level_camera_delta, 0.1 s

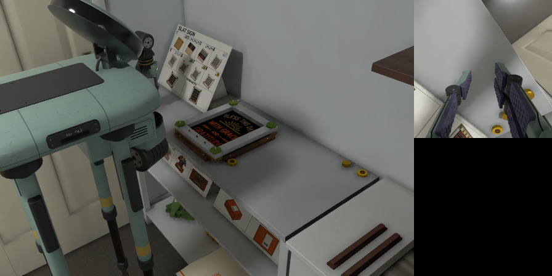R -281 774 1540, 0 100 5, -100 0 7, 37. Base. Camera 848, -3 55 84, 100 5 0

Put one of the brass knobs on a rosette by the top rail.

R484502544499481501500
